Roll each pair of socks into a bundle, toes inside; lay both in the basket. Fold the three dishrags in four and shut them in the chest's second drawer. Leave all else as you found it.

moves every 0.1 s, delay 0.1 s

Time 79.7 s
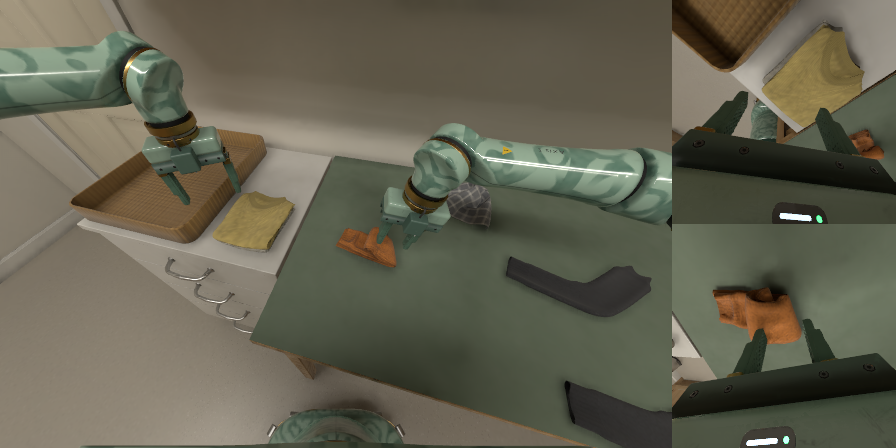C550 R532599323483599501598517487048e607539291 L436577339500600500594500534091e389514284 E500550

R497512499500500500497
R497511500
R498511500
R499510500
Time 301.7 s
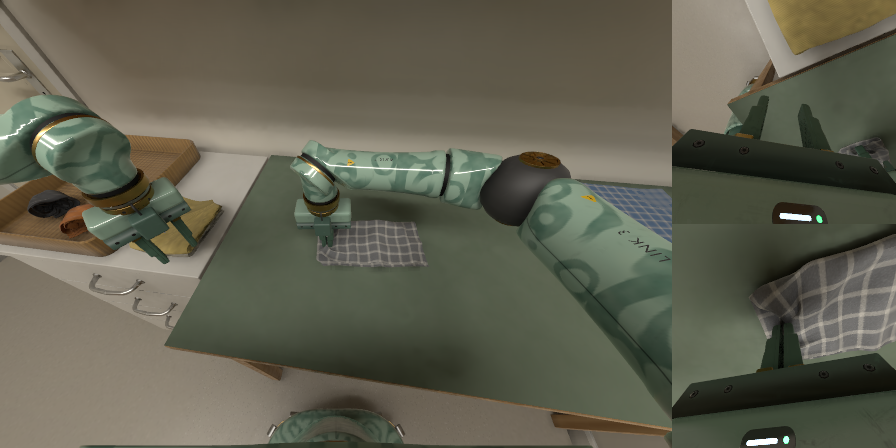C550 R497610331505600500600495497003e561545306 L428585309500600499570501571040e371522264 E500550

R503489500500500504500
R503486500500500504500
R503486500500500504500
R503488500500500504500
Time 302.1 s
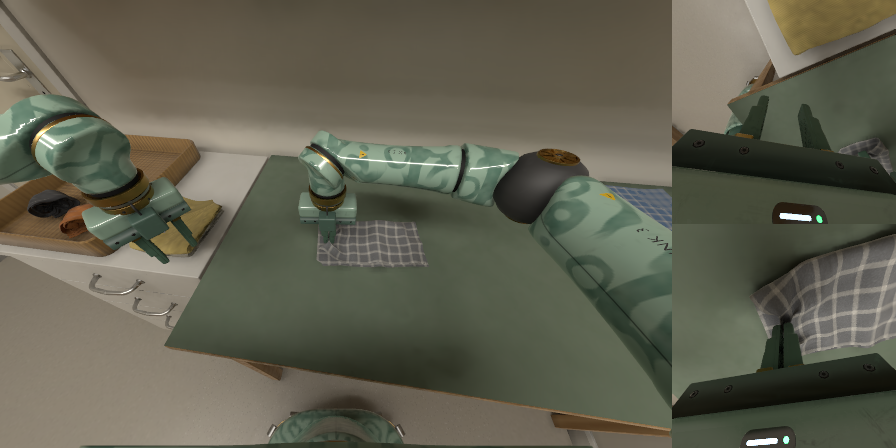C550 R498605331499600500600501498003e565544306 L428585309500600499570501571040e371522264 E500550

R502492499
hold
hold
hold
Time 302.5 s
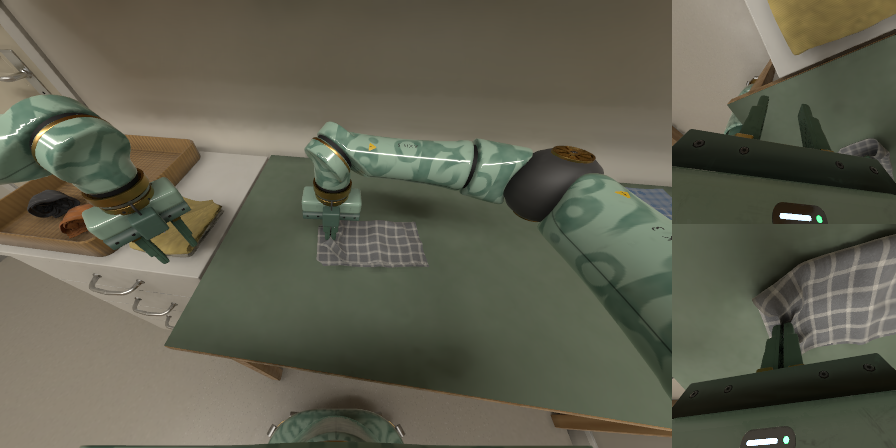C550 R498603330496600500600504498003e568543306 L428585309500600499570501571040e371522264 E500550

R500505500501500499500
R500510499501500497500
R500512499501500496500
R500511499500500497510
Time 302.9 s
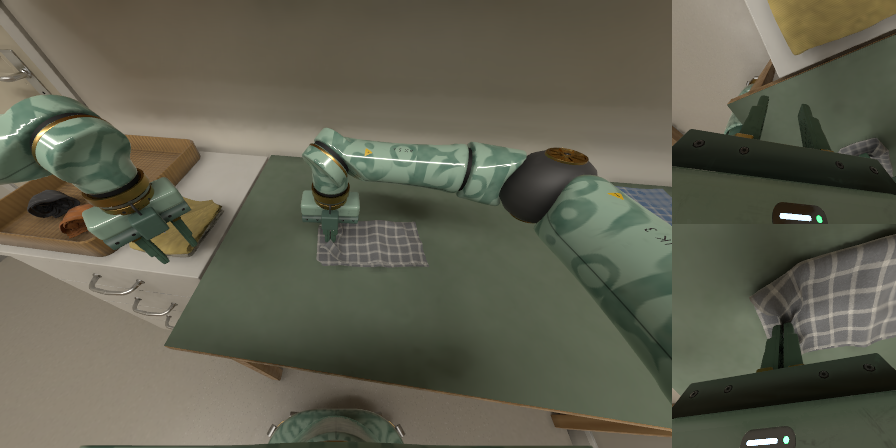C550 R498605330499600500600501498003e567544306 L428585309500600499570501571040e371522264 E500550

R500507499500500498500
hold
hold
R500500500500500500514
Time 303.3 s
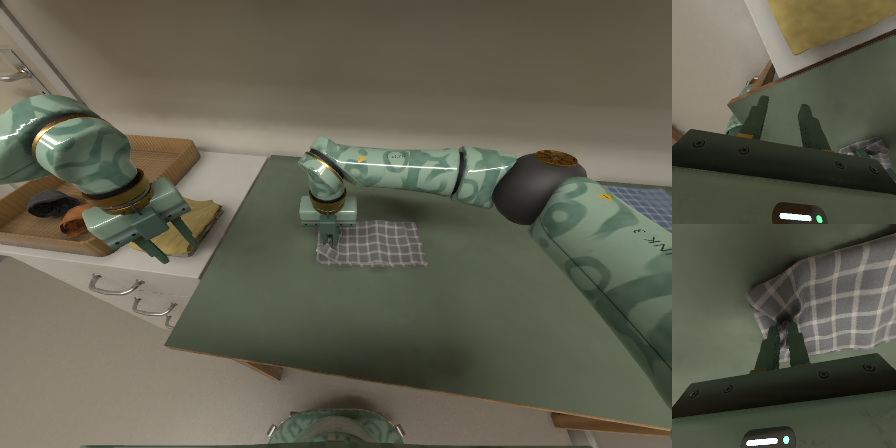C550 R498608330502600500600498498013e565545306 L428585309500600499570501571040e371522264 E500550

hold
R500500500500500500513
hold
R500499500
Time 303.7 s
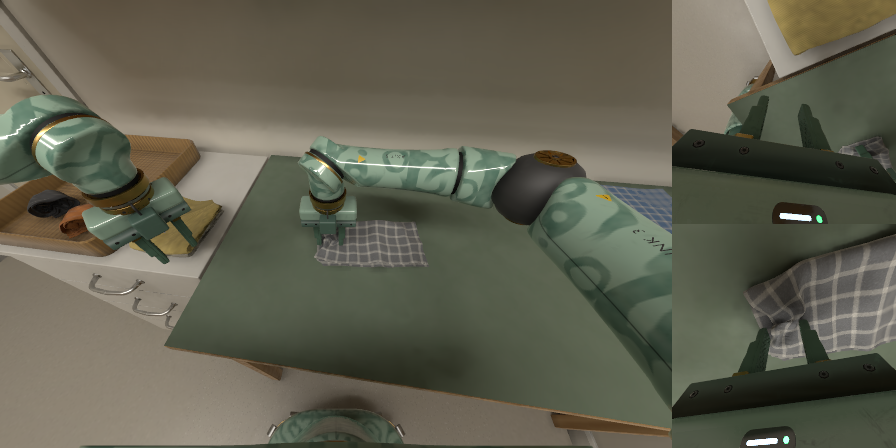C550 R498608331502600500600498498040e565545306 L428585309500600499570501571040e371522264 E500550

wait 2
R500501499
R500503499
R500504500
R500504500
hold
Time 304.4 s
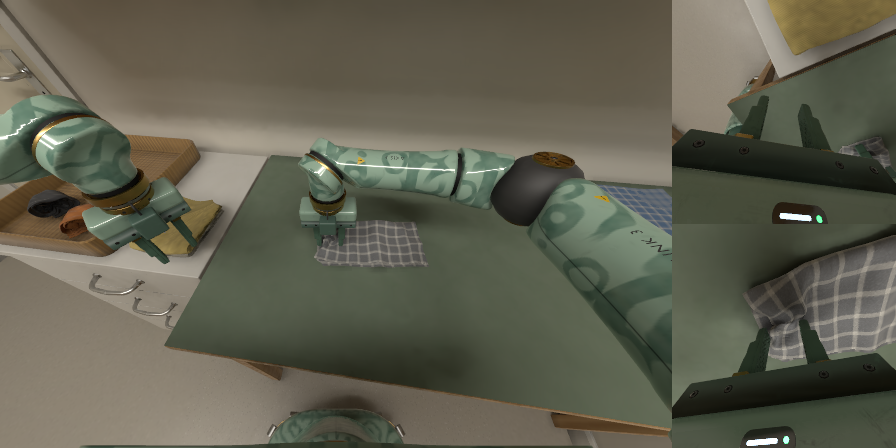C550 R498609331502600500600498498040e564545306 L428585309500600499570501571040e371522264 E500550

hold
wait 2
R500500499
R500502499
R500504500
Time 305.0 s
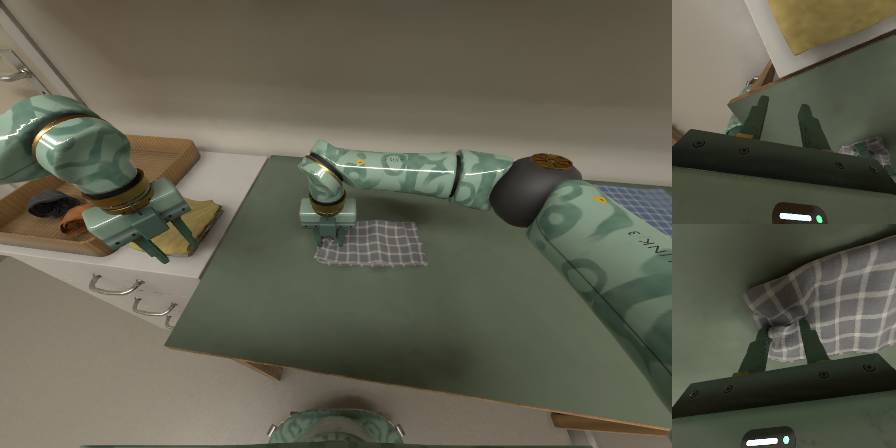C550 R498610330502600500600498498040e564546306 L428585309500600499570501571040e371522264 E500550

R500504500
R500505500
R500504500
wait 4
R500503500
hold
R500503500500500501495
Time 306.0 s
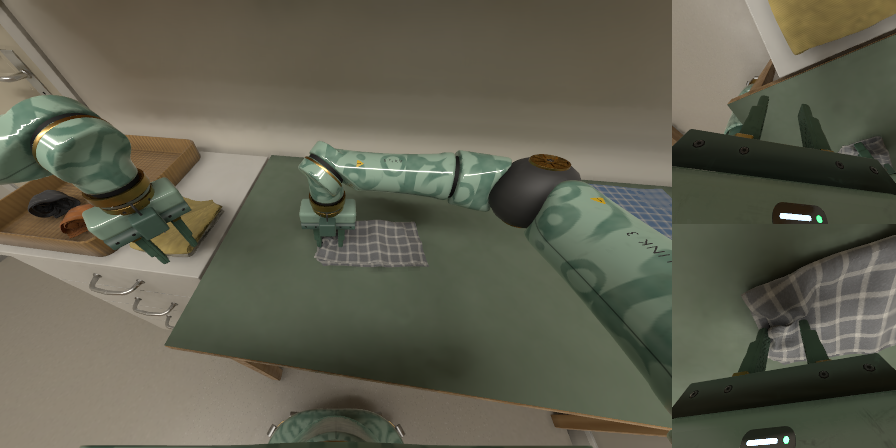C550 R498610331502600501600498498040e564546306 L428585309500600499570501571040e371522264 E500550

R501504500
R501504499500500500500
hold
R501503500500500500496
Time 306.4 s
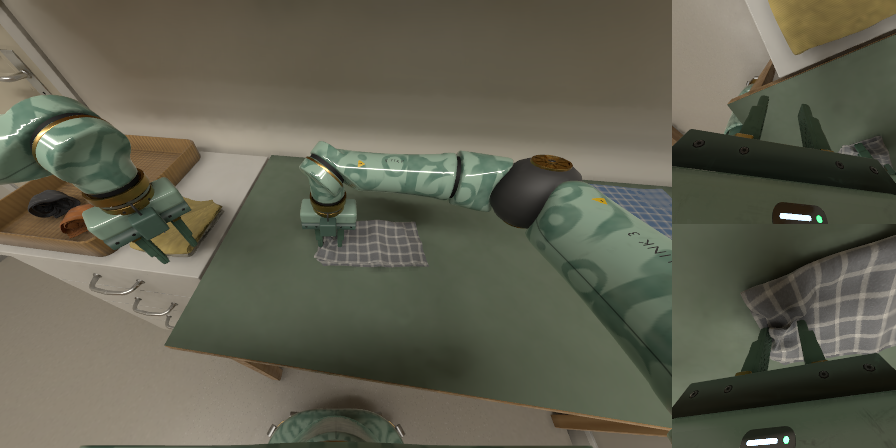C550 R498610331502600501600498498035e564546306 L428585309500600499570501571040e371522264 E500550

hold
hold
R501504499
R501504500499500500496
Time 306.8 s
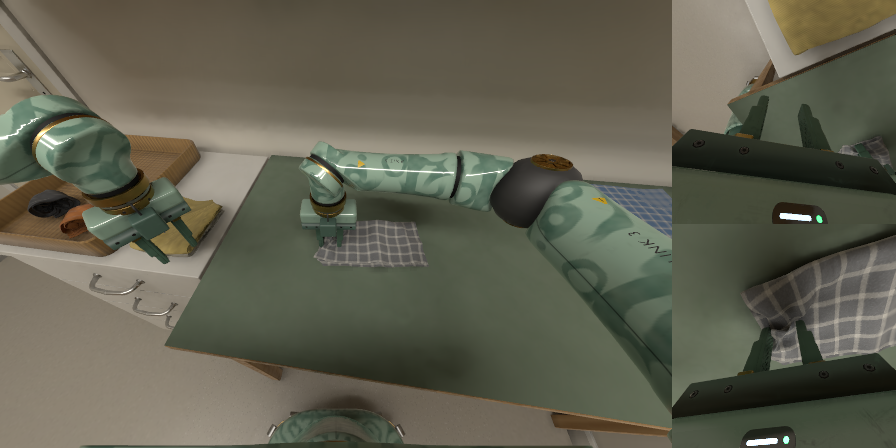C550 R498610331502600501600498498032e565546306 L428585309500600499570501571040e371522264 E500550

hold
R501504500
hold
R501503500500500500495
hold
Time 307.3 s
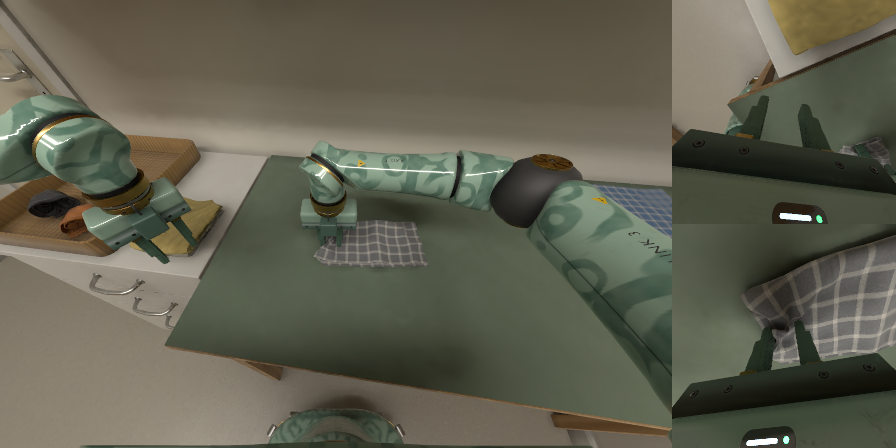C550 R499610331502600501600498498028e565546306 L428585309500600499570501571040e371522264 E500550

R501504499
hold
R501504499500500501495
hold
hold
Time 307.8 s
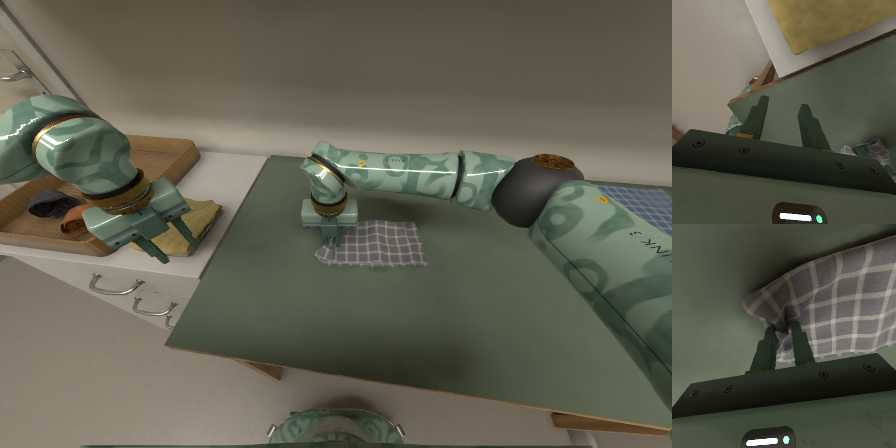C550 R499610331502600501600498498020e565546306 L428585309500600499570501571040e371522264 E500550

R500503500
R501504500499500500496
hold
hold
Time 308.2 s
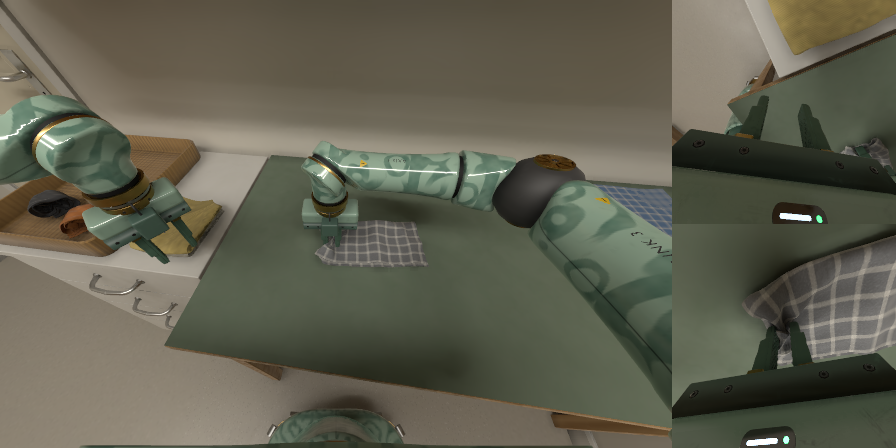C550 R499610331502600501600498498016e565546306 L428585309500600499570501571040e371522264 E500550

hold
R501503499500500500495
hold
R500504499
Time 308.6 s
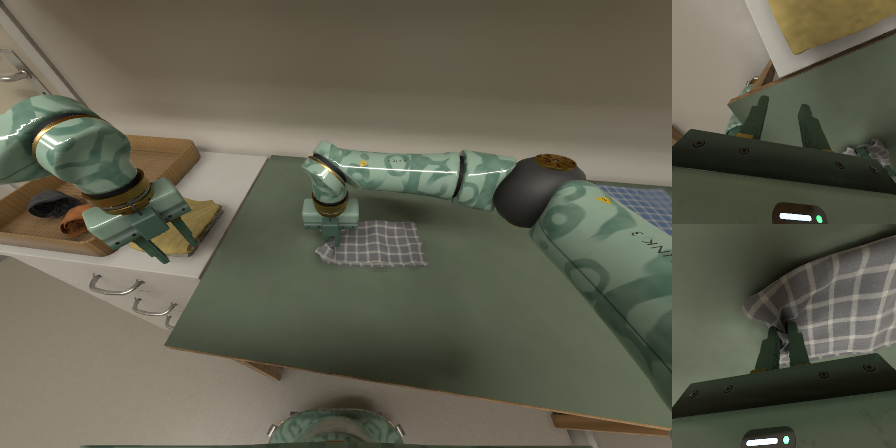C550 R499610331502600501600498498012e565546306 L428585309500600499570501571040e371522264 E500550

hold
R500504499500500500496
R501504499
hold
hold
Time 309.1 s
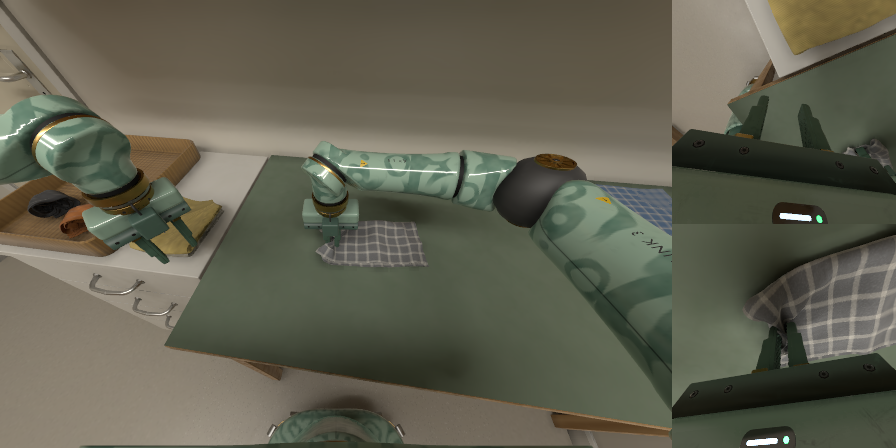C550 R500610331502600501600498497010e566546306 L428585309500600499570501571040e371522264 E500550

R500504499499500501496
R501504500
hold
hold
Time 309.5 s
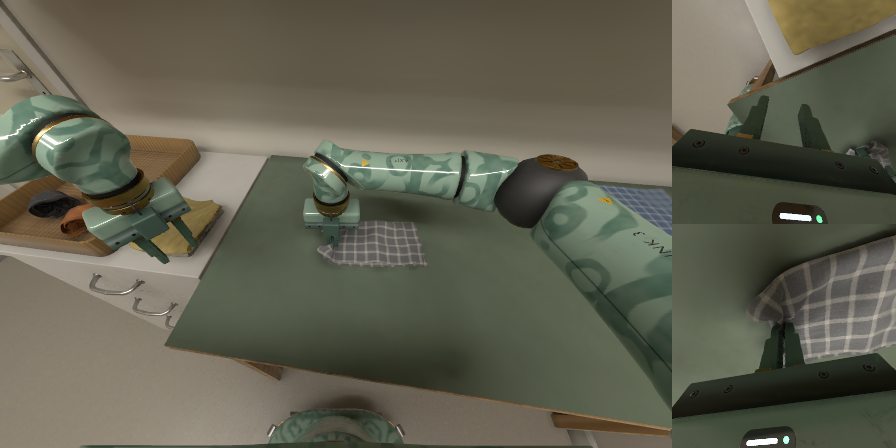C550 R500610331501600500600499497005e566546306 L428585309500600499570501571040e371522264 E500550

hold
R501504499500500500490
hold
hold
hold
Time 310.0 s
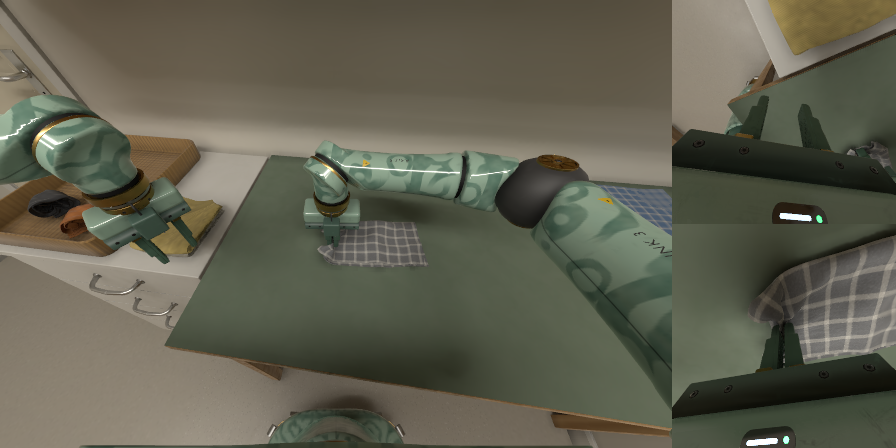C550 R500610331501600501600499498004e566546306 L428585309500600499570501571040e371522264 E500550

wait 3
R503498499
R504493499500500501500
R503489500500500502500
R503487500500500502500
R503486499500500502500
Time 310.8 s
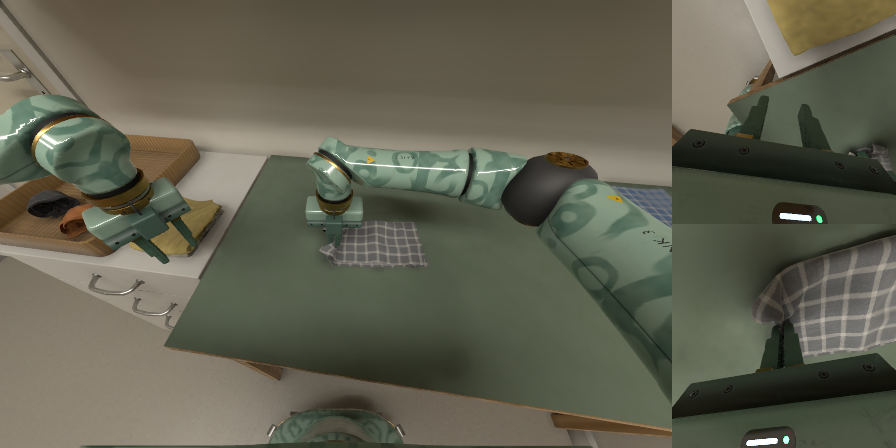C550 R501608330500600500600500497004e568545305 L428585309500600499570501571040e371522264 E500550

R503487499500500502500
R502492500
hold
hold
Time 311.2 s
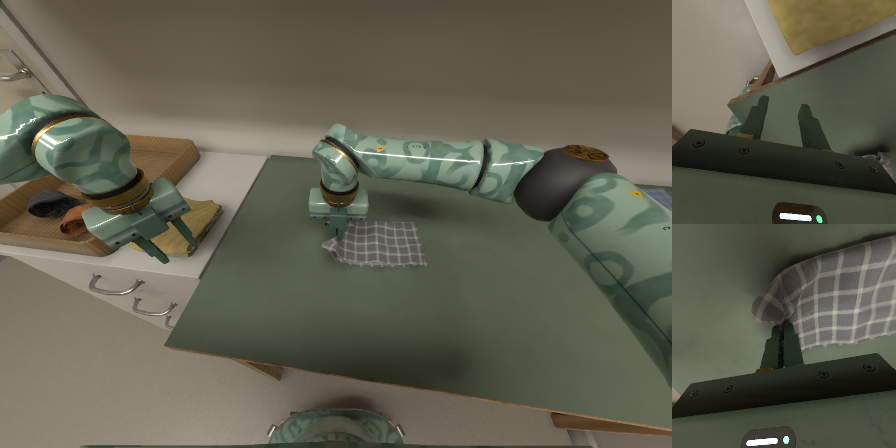C550 R502603330497600501600503498004e571543305 L428585309500600499570501571040e371522264 E500550

hold
R504494499500500505500
R509489499500500509500
R513486500500500511500
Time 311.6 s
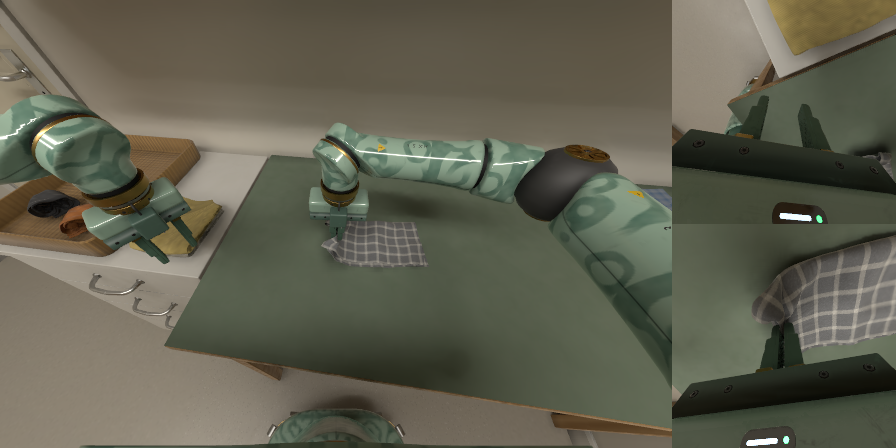C550 R502602330495600500600505498004e573543305 L428585309500600499570501571040e372522264 E500550

R512487500500499510500
R511487499499499510500
R511487499499500510500
R513490500500500510500
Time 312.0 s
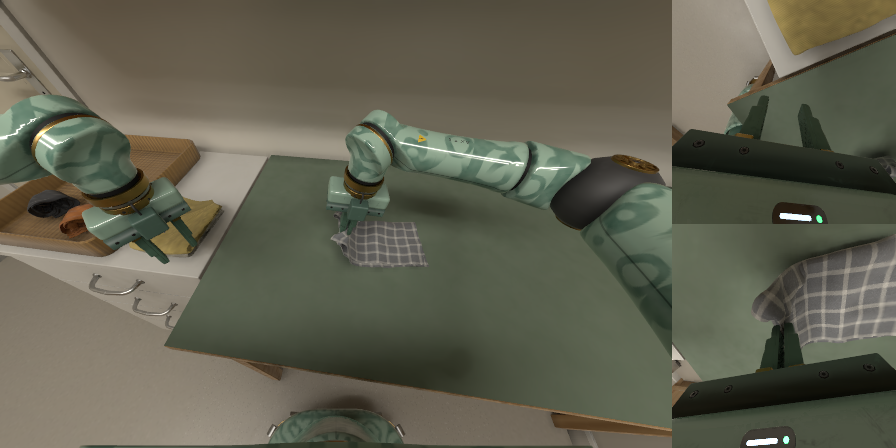C550 R507597330481598500598519499004e584545302 L428585309500600499570501571040e371522264 E500550

R514494500500500509500
R514497499500500509500
R514497499500500508500
R514497499500500508500
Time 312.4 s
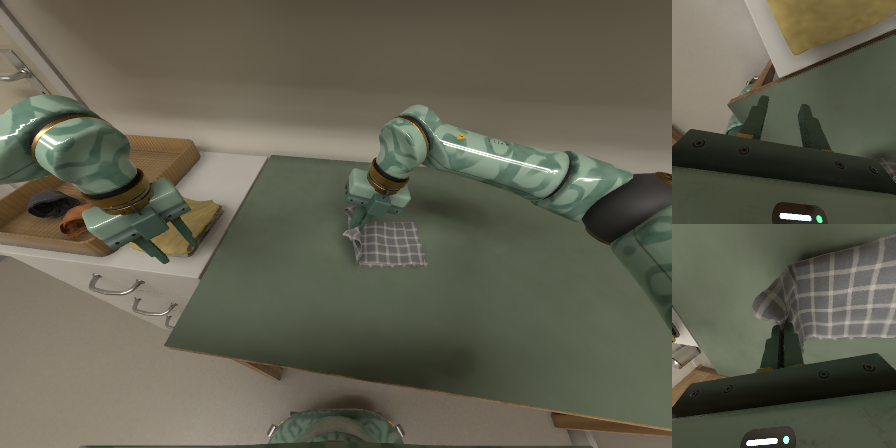C550 R513594330468595500595532498004e595548298 L428585309500600499570501571040e371522264 E500550

R514496500500500509500
R514496500500500509500
R514497500500500508500
R514500500500500508500
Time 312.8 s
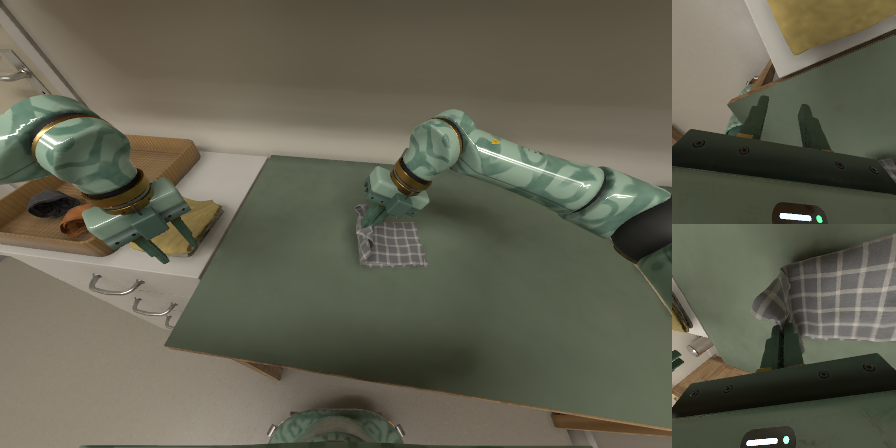C550 R519593330456590500590544498004e603551292 L428585309500600499570501571040e371522264 E500550

R514503499500501509500
R515505500500501509500
R515505500500500509500
R515505500500500509500
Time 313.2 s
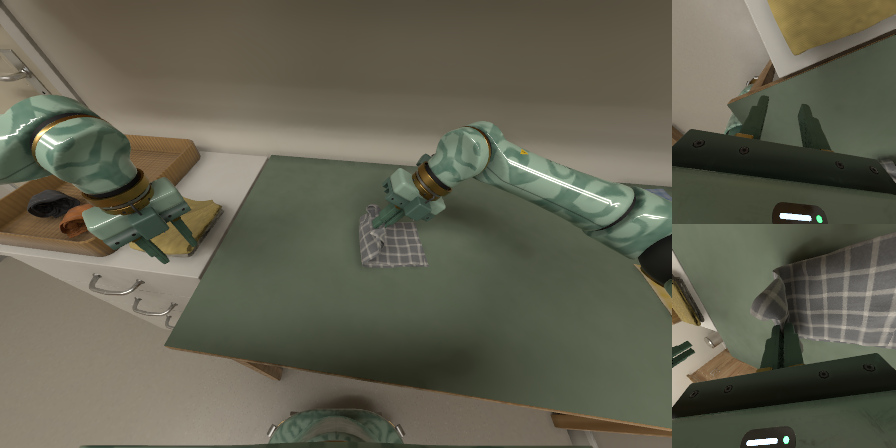C550 R525593330446584501584554498004e611555285 L428585309500600499570501571040e371522264 E500550

R515505500500500509500
R515505499500500508500
R515505499500500508500
R513506500500500507500
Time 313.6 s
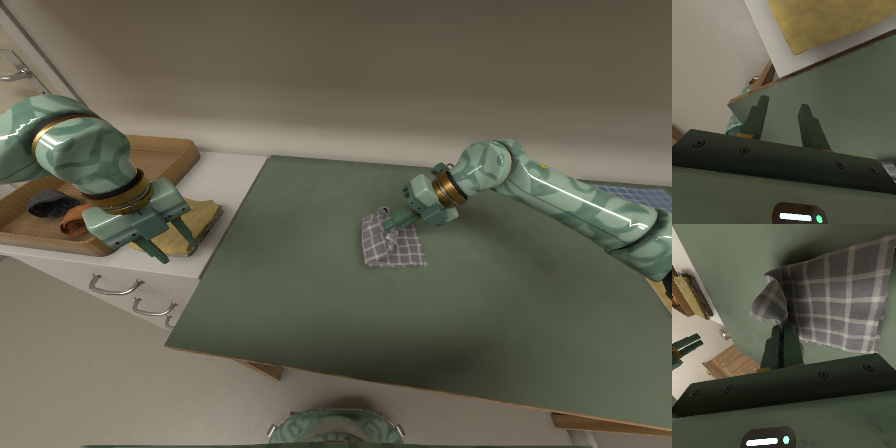C550 R531596330436577501577564498004e616558278 L428585309500600499570501571040e371522264 E500550

R511508500500500506500
R510508500501500505500
R510508500501500505500
R510508499500500505500
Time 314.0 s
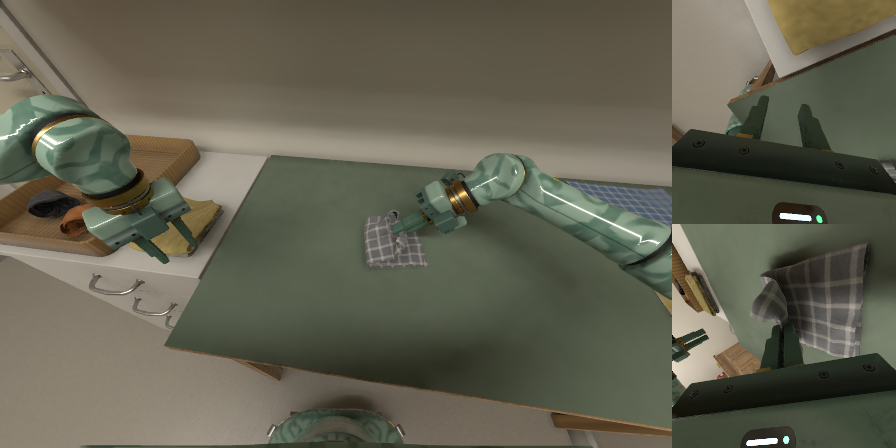C550 R536599330430571501571571499004e620561273 L428585309500600499570501571040e371522264 E500550

R509509499500500505500
R510509500500500505500
R509508500500500505500
R506505500
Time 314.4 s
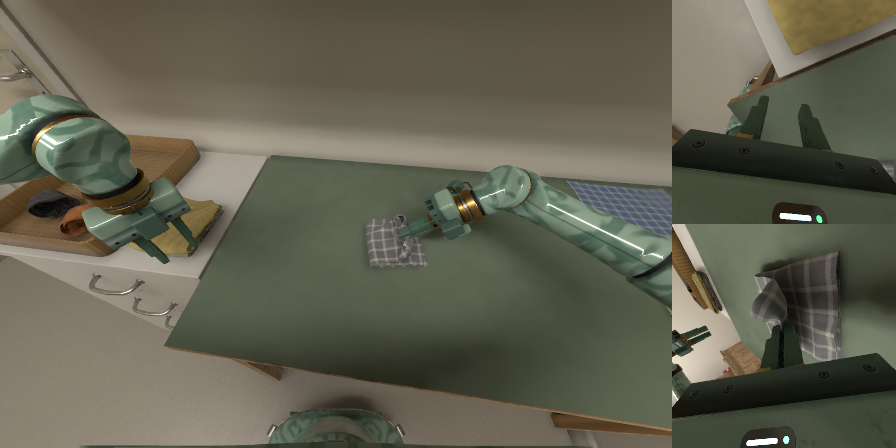C550 R540603330425566501566575499004e621563269 L428585309500600499570501571040e371522264 E500550

hold
hold
hold
R501503499500501500500
